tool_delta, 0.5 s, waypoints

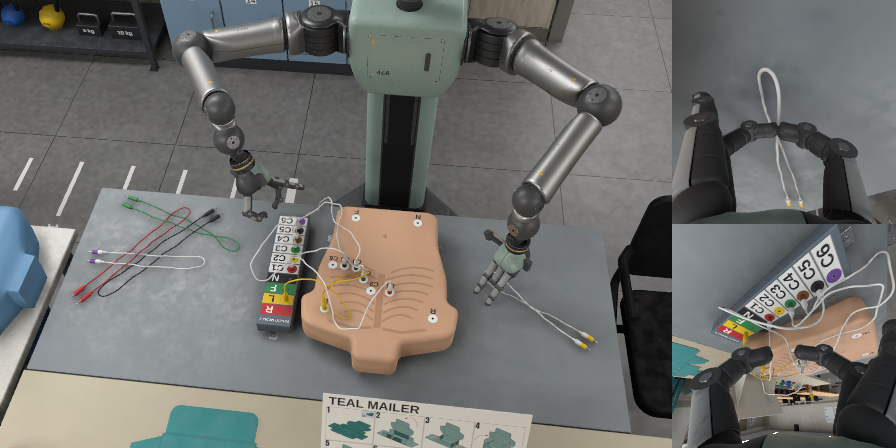R -197 1393 1065, 38 88 -30, 66 -2 75, 22, tips 0 -21 129, 23 102 129, 0 19 131, -23 102 129. L 425 1544 943, -1 100 -7, 80 5 59, 0, tips 0 2 128, 23 -85 142, 0 -13 129, -23 -87 141. Base. Camera 1571, -2 81 59, 100 2 0

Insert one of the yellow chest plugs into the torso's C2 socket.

R500500500500500500501t500500500i500500500m500500500r500500500 L475496415501500501500t500489492i500496497m500517491r500504502 B500500500
